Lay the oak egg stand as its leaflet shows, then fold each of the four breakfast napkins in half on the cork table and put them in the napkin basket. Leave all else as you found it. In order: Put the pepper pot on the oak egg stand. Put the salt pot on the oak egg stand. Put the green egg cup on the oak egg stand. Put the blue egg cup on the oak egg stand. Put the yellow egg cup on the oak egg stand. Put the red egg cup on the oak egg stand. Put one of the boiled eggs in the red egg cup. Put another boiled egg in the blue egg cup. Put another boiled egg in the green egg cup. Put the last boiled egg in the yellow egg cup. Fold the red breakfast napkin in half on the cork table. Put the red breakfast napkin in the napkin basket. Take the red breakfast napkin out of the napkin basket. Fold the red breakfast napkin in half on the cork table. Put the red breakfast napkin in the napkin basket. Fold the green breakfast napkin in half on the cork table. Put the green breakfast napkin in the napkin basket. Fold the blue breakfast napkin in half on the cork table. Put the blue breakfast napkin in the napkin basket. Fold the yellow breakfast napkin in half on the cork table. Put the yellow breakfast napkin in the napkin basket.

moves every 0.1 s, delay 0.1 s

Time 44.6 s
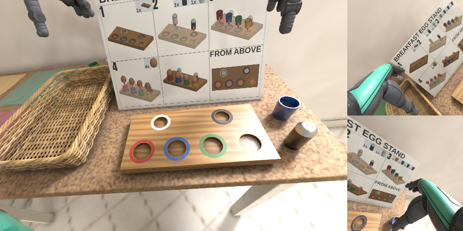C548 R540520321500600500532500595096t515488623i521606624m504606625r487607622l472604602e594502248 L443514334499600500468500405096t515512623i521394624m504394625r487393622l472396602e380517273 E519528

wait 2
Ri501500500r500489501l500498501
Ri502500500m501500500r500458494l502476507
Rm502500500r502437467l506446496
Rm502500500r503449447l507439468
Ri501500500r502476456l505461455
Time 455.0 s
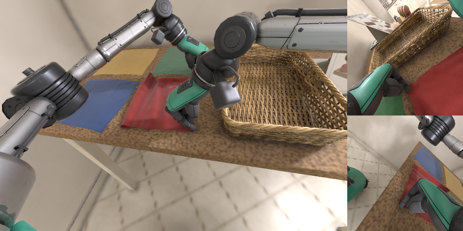C547 R497571306512599497403512523000t508556618i520534618m506547563r490543556l478542551e585519258 L510572359500600500403500523000t508445620i520464619m506452567r490457556l478458551e429537310 E522528

R504501499500500499500 L504501499
hold
hold
Lt511476487
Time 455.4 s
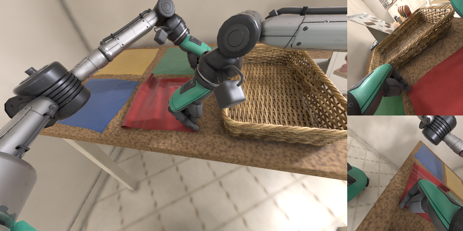C547 R499571306513599497404513523000t508556618i520534618m506547563r490543556l478542551e586519258 L512572359500600500403500523000t508446620i520464619m506452567r490457556l478458551e430537311 E522528

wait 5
R501497500 L500497500
R500493501500500501500 L500492500e499493500
R499487502501500503500 L499485499
R499485501501500503500 L498483499
R499490500 L498489499
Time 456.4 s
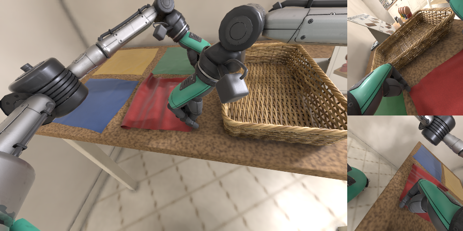C547 R498569306511599497403511523000t508555619i520534618m506547563r490543556l478542551e586519257 L512569358499600500403499523000t508445620i520464619m506452567r490457556l478458551e430535310 E522528

R499496500 Lt511480488i504515490
Rt507488506i497517507m500497503r500499503l501499502 L500500500t509487492i502508495m500500497r500499498l500499498
Rm500497506r500498506l501498505 Lt508494496i501502499
Rt510522487i504483488m500498505r500499503l501499503 Lt506503500i500494503m500500498
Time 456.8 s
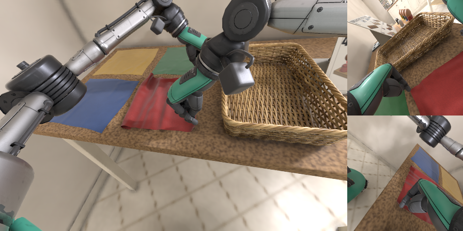C547 R498566307510599498403510523000t508554620i519536619m506546564r490543557l478542552e586518257 L511566358500600500403500523000t508445619i519464619m506452566r490457555l478458551e430534311 E522528

R497495501500500501500t509519490i503486492m500501504r500500502 L495495499t505508503i500490505m500501500l500501500
R492488503501500503500t506492501i499513504m500501504r500500502l500500502 L489488499t503524506i499473507m500500502r500502504l502503503
R486487505501500503500t504463506i497537508m500497506l500500503 L482487499t500540506i498456506m500502506r500503508l502504507
R482491506501500503500t501456505i497549506m500498505l500500502e488496507 L478492499t503537505i499457503m500504509l501503509
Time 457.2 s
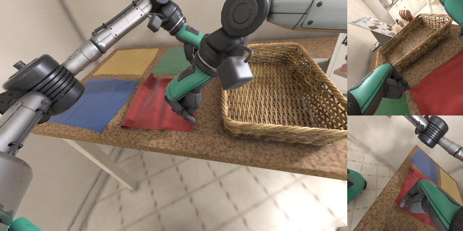C547 R496564307508600498403508523000t508553619i519537619m506545568r490542561l479540555e585518258 L509564358499600500403500523000t508452620i519457623m506452565r490457555l478458550e428533310 E522528

R479495507t502462504m500499504r500500502l500500502e485496508 L476496499t504528501i498473499m500503507l500501507
R479497507500500502500t503480500i499520499e484499509 L476497499t504513499r500500502
R479497507500500502500r500500502e484500508 L476496499t503506499i499497499m500500501r500500502
R479498507501500502500t504497500l500499501e484501508 L475498499i499500499r500500502
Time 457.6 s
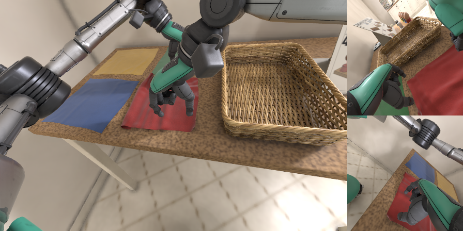C547 R489561310505600499403505523036t510512625i516583626m506543574r490541564l478540558e579517261 L500561358500600500403500523040t512490625i517414626m506456573r490459562l478461559e421533308 E522528

R479497507501500502500r500499501e483500508 L475496499i499501500r500500502
R479498507501500502500r500499501e484501507 L476498499r500500502
R481497507t501501500i499499500l501500500e484500506 L478497500t500499500
R483498505501500501500l501500500e486500505 L481497499t501499500i499501500
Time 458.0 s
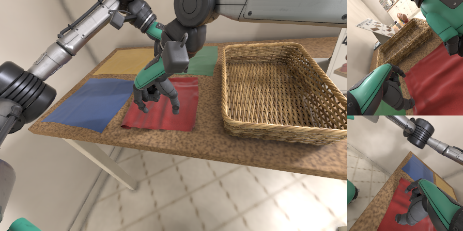C547 R479560314502600499403502523043t515507625i516586625m506543574r490541565l478539559e572517265 L489560358500600500403500523043t514493624i516413626m506456574r490459565l478461559e413533306 E522528

R487499504500500501500e489501504 L485498499500500500500t501499500
R491499503500500501500 L489498499
R494499502 L493498500
hold
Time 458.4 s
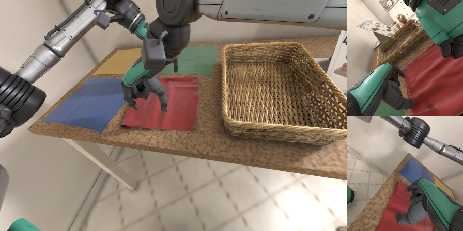C547 R473559316501600500403501523042t515508625i515585625m506543574r490540566l479539559e566517267 L482559358500600500403500523042t515492624i515414626m506456574r490459565l479461559e409533304 E522528

hold
hold
R500502500 L499503500
R500505500 L498506499
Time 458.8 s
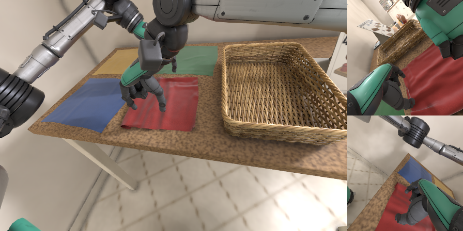C547 R472559316500600500403500523042t515508625i515585625m506543574r490540566l479539559e565517267 L481559358500600500403500523042t515492624i515414626m506456574r490459565l479461559e409533304 E522528

R499509500 L497509499
R499512500 L496512500
R498514500 L496515500
R498515500 L496516500
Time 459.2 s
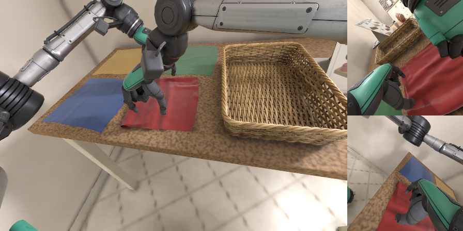C547 R472563316500600500403500523042t515508625i515585625m506543574r490540566l479539559e565519267 L480563358500600500403500523042t515492624i515414626m506456574r490459565l479461559e407535303 E522528

R499514499 L497515500
R500512499 L499512500e497501498
R501509500 L500509499
R500506500 L500506499
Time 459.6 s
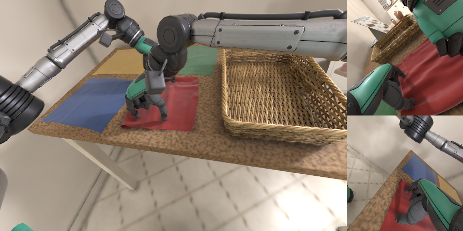C547 R471569316500600500403500523042t515508625i515585625m506543574r490540566l479539559e566522268 L479569358500600500403500523042t515492624i515414626m506456574r490459565l479461559e406537302 E522528

L500504500
R500502500500500500500
hold
Ri500501500
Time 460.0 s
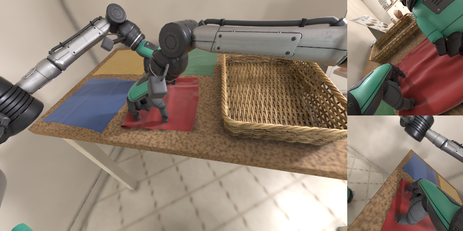C547 R471570316500600500403500523042t515507625i515585625m506543574r490540566l479539559e566523268 L479571358500600500403500523042t515492624i515414626m506456574r490459565l479461559e406537302 E522528

hold
Lt500499500
Rt500502499i500497500 Lt500497500i500502500
Rt500504500i500495500 Lt500495500i500504500
hold
Rt500505500i500495500 Lt500495500i500505500
Ri500495500 Lt500495500
Ri500495500
Rt500504500 Lt500496500i500505500
Rt500505500 Lt500496500
Ri501495500
Ri501495500 Lt500496500i501505500
Ri501495500 Lt500496500
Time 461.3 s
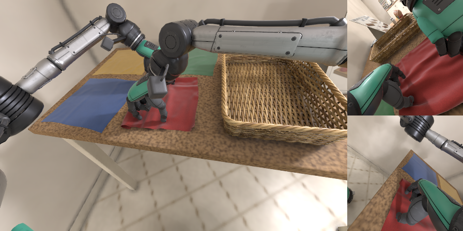C547 R471570316500600500403500523036t515512624i515582625m506543574r490540566l479539559e566523268 L479571358500600500403500523034t515486624i515418625m506456574r490459565l479461559e406537302 E522528

Rt500504500i501500500
Rt500504500 Lt500496500i500505500
Rt500501500i500498500 Lt500496500
Rt500505500i500493500m500500499r500500499l500500499 Lt500496500i500505500
Rt501509499i501489499m500500497r500500497l500500497 Lt500496500i500505500
Rt501512499i501487499 Li500505500
Rt501512499i501488499m500500497r500500497 Lt500495500i500505500
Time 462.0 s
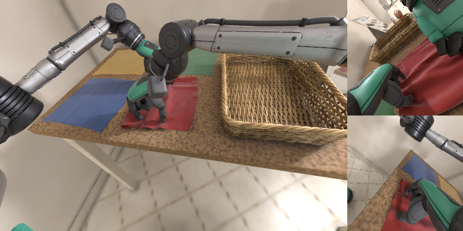C547 R471570316500600500403500523029t515516624i515577625m506543572r490540564l479539558e566523268 L479571358500600500403500523030t515484625i514421626m506456574r490459565l479461559e406537302 E522528

Rt501512499i501491499m500500497r500500497l501501498 Li501506500
Rt501512498i501493499m500500497l501501498 Lt501495500i501506500
R499502500t501512498i501494499m500500497r500500497l501501498 Lt500495500
Rt500510498i500495499m500500497r500500497l500500498 Li500507500
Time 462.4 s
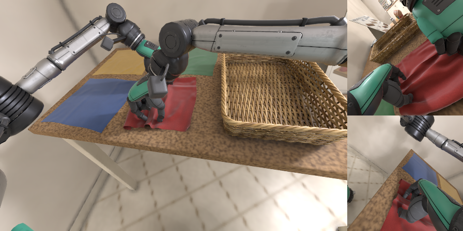C547 R472570316500600500403500523015t516524623i516565624m507543569r490540561l479540555e566523268 L479570358500600500403500523026t515481625i515423626m506456574r490459565l479461559e406537302 E522528

Rt500508499i500496500m500500497l500500498 Lt500494500
Rt500507500i500496500m500500497r500501498l500500498 Li500507499
Rm500500497l500501498 Lt500494499i500509499
Rt500507499i500495499m500501498r499501499 Lt500494499
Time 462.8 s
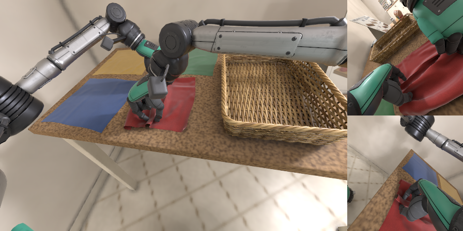C547 R471570316500600500403500523006t515531623i516561624m507543565r491541558l479540552e566523268 L479570358500600500403500523020t515477625i515428626m506456574r490459565l479461559e406537302 E522528

Rt501508498i500495499r499501499 Li500505500
Rt501508498m500501499l500501499 Li500505500
Rt501506499i500497500r500501499 Lt500497500i500505500
Rt500505499i500497499r500501499 Li500506500
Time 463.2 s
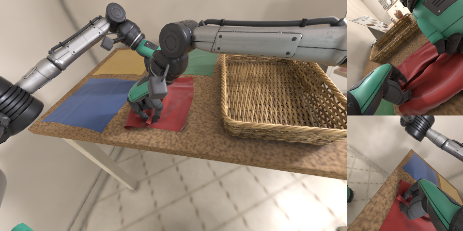C547 R472570316500600500403500523000t516536622i516556623m507544563r490542557l478542551e566523268 L479570358500600500403500523012t515471624i515433626m506456574r490459565l479461559e406537302 E522528

Lt500497500i501507499
Rt500504499i500497499 Lt500497500i501508499
Ri500498500r500501500 Lt500497500i500503499
Lt500497500
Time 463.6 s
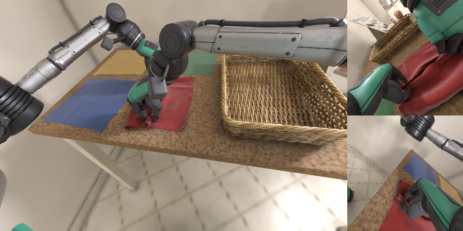C547 R471570316500600500403500523000t516538622i517554622m507545563r490542556l478542551e566523268 L479570358500600500403500523007t515468624i515435626m506456574r490459565l479461559e406537302 E522528

Rt500504499i500497499 Lt500497500
Lt500497500
Lt500497500
Lt500496500
hold
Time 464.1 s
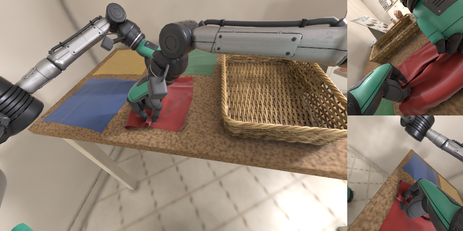C547 R471570316500600500403500523000t515539622i517554623m507545563r490543556l478542551e566523268 L479570358500600500403500523004t515464624i515435626m506456574r490459565l479461559e406537302 E522528

Lt500496500
Lt500497500
Lt500497500
Lt499496500
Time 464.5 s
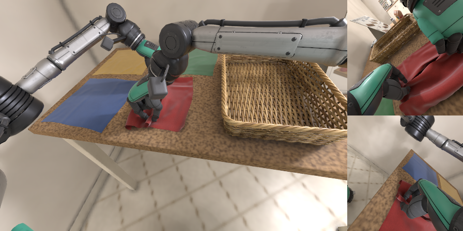C547 R471570316500600500403500523000t515539622i517554623m507545563r490543556l478542551e566523268 L479570358500600500403500523000t515461624i515435626m506456574r490459565l479461559e406537302 E522528

Lt499496500
Lt500495500
hold
Lt500497500
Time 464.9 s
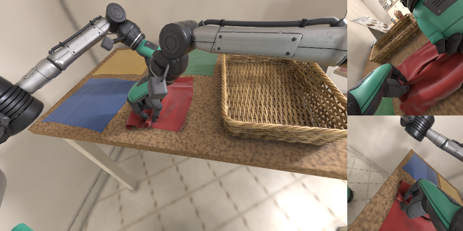C547 R471570316500600500403500523000t515539622i517554623m507545563r490543556l478542551e566523268 L479570358500600500403500523000t515456624i515435626m506456574r490459565l479461559e406537302 E522528

Lt501498499i501506499
Lt501494497i502511497m500501497r500500498l500499498
Lt501490496i502516496m500500497r500500497l501500497
Lm500500497l501499497
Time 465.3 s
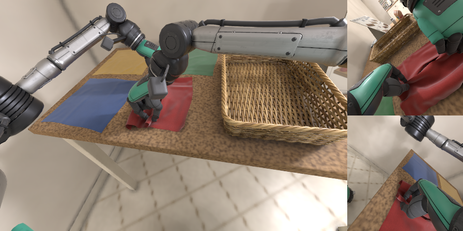C547 R471570316500600500403500523000t516539622i517554623m507545563r490543556l478542551e566523268 L479570358500600500403500523000t516453624i515437625m506456573r490459565l478461559e406537302 E522528

Lm500500497r500500497l501499497
Li502513496m500500497r500500497
Lm500500497l500500498
Lm500500497r500499497l500500498
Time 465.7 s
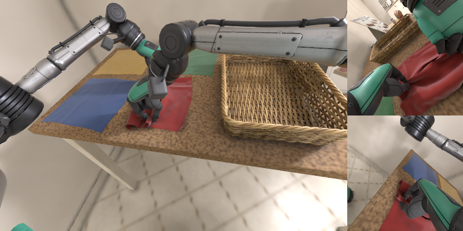C547 R471570316500600500403500523000t516539622i517554623m507545563r490543556l478542551e566523268 L479570358500600500403500523000t515453624i515438626m506456569r490459561l479460555e406537302 E522528

Lm500500497l500500498
Lm500500497r500499497l500499498
Lm500500497l500499498
Lr500499498
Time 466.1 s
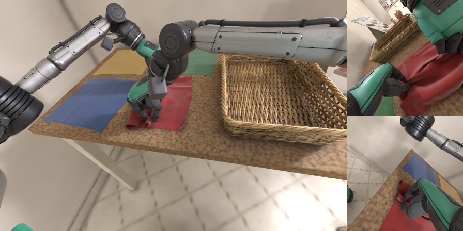C547 R471570316500600500403500523000t515539622i517554623m507545563r490543556l478542551e566523268 L479570358500600500403500523000t515452624i515438626m506456565r490458558l478459552e406537302 E522528

Lm500499498l500499499
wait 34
R499499501 L499500500
R499495501e499494499 L499497500
R499491500 L499492500
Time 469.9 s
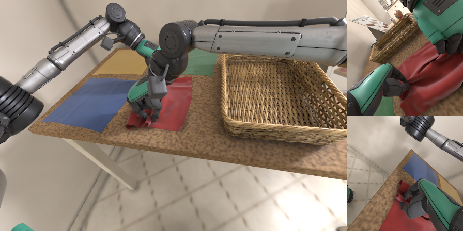C547 R471570316500600500403500523000t515539622i517554623m507545563r490543556l478542551e566523268 L479570358500600500403500523000t516453624i515438626m506455563r490458556l478458551e406537302 E522528

R499487499 L500487500
R499486499 L500485499
R499484500 L500484500
R498483501 L499483500
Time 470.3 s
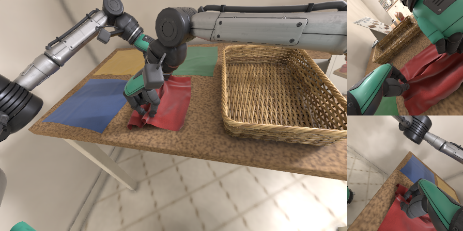C547 R471566316500600500403500523000t515539622i517554623m507545563r490543556l478542551e565520268 L479566358500600500403500523000t516453624i515438626m506455563r490458556l478458551e406536303 E522528

R497483501 L498483500
R496484500 L498483500
R495484500 L497484500
R495484501 L497484501
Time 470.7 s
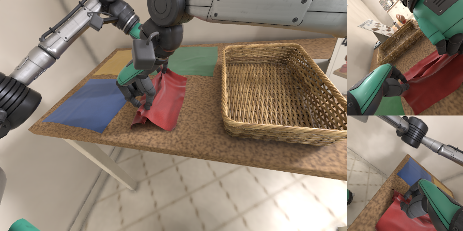C547 R470558317500600500403500523000t515539622i517554623m507545563r490543556l478542551e563518268 L478558358500600500403500523000t516453624i515438626m506455563r490458556l478458551e407533303 E522528

R495484501e494490499 L497483501
R494484500 L497483501
R494484501 L496483500
R494484501 L496483501
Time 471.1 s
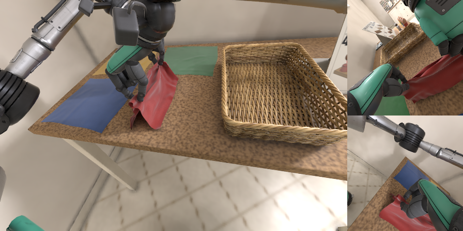C547 R468552317500600500403500523000t515539622i517554623m507545563r490543556l478542551e560514268 L476552359500600500403500523000t516453624i515438626m506455563r490458556l478458551e408531304 E522528

R495484501e492487498 L496485501
R495486500e493486497 L497486501
R496488500e494489497 L497488500e501492500
R497491500 L498490500
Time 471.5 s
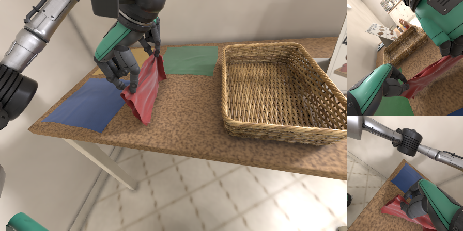C547 R465545318500600500403500523000t515539622i517554623m507545563r490543556l478542551e557509267 L475545359500600500403500523000t516453624i515438626m506455563r490458556l478458551e410528304 E522528

R498494500 L498493500
R498497500
hold
hold
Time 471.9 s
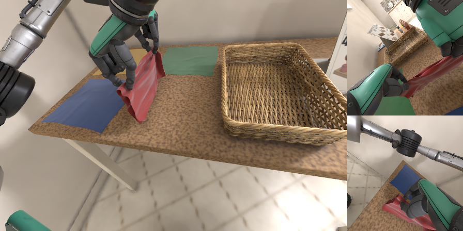C547 R464542318500600500403500523000t515539622i517554623m507545563r490543556l478542551e555507267 L474542359500600500403500523000t516453624i515438626m506455563r490458556l478458551e410527304 E522528

hold
hold
hold
hold
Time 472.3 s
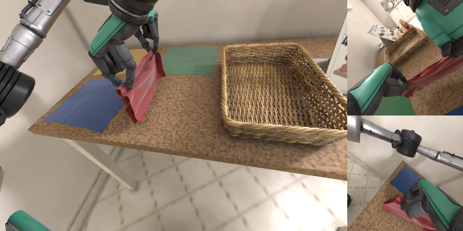C547 R464542318500600500403500523000t515539622i517554623m507545563r490543556l478542551e555507267 L474542359500600500403500523000t516453624i515438626m506455563r490458556l478458551e410527304 E522528

R501502500 L500502500
R502505499 L501505500
R503508499 L501508499
R504510499 L502510499
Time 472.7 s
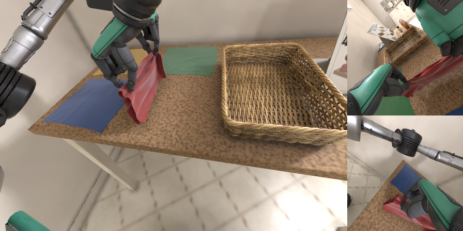C547 R465544318500600500403500523000t515539622i517554623m507545563r490543556l478542551e556508267 L474544359499600500403500523000t516453624i515438626m506455563r490458556l478458551e410527304 E522528

R506512498 L505512499
R509512497500500501500 L508512498500500501500
R511511497501500502500 L511510497501500502500
R513509497501500503500 L512509497501500503500
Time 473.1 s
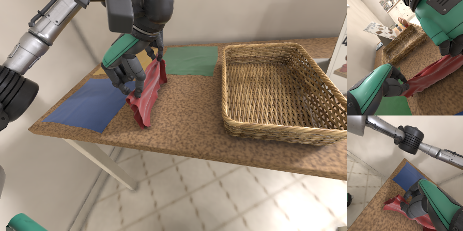C547 R468549317499600500403499523000t515539622i517554623m507545563r490543556l478542551e560510267 L477549359499600500403499523000t516453624i515438626m506455563r490458556l478458551e409529304 E522528

R513508497500500503500e518504496 L513509497501500503500
R513509496500500503500 L513509497501500503500
R513509496501500503500 L513509497500500503500
R514509497501500503500 L513509496500500503500
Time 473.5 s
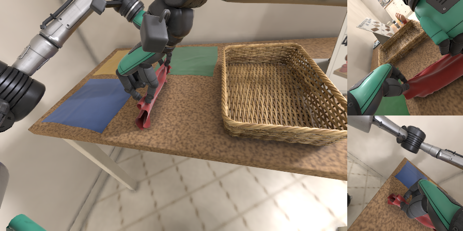C547 R472552316495600501403495523000t515539622i517554623m507545563r490543556l478542551e568513265 L481553358495600502403494523000t516453624i515438626m506455563r490458556l478458551e411530305 E522528

R513509497500500503500 L512509497501500502500
R512510497500500502500 L512509497501500502500
R512510497500500502500 L512510497501500502500
R512510497500500502500 L512511497501500502500
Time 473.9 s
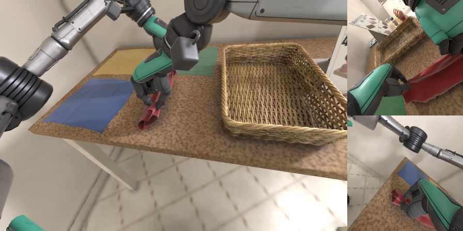C547 R478557314491600502403490523000t515539622i517554623m507545563r490543556l478542551e575517263 L487557356490599502403490523000t516453624i515438626m506455563r490458556l478458551e414531306 E522528

R512510497500500502500 L511511497500500502500
R512510497501500502500 L511510497500500502500
R511511497e512505494 L511510497e504500502
R511511497e509502495 L511510497
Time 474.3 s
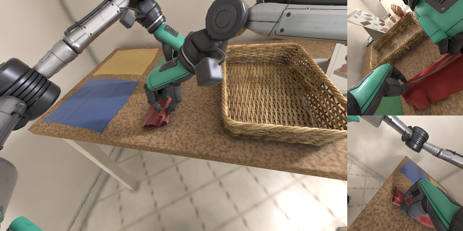C547 R483561313488599503403487523000t515539622i517554623m507545563r490543556l478542551e581521261 L492562355487599503403487523000t516453624i515438626m506455563r490458556l478458551e417532307 E522528

R511510497499500499500 L510510498500500499500
R510510497499500498500 L510510498500500498500
R509510498499500498500 L509510498500500497500
R508508498500499498500 L507508498
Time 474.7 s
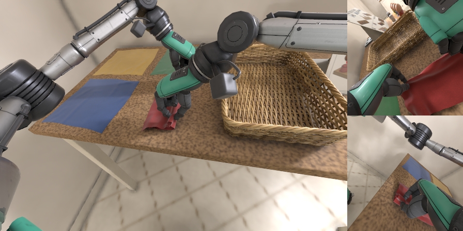C547 R488567312489599502403489523000t515539622i517554623m507545563r490543556l478542551e585522259 L497567354489599503403489523000t516453624i515438626m506455563r490458556l478458551e418533308 E522528

R506506498500500498500 L505506498500500498500
R504503499500500498500 L504503498
R502501499 L502501499
hold
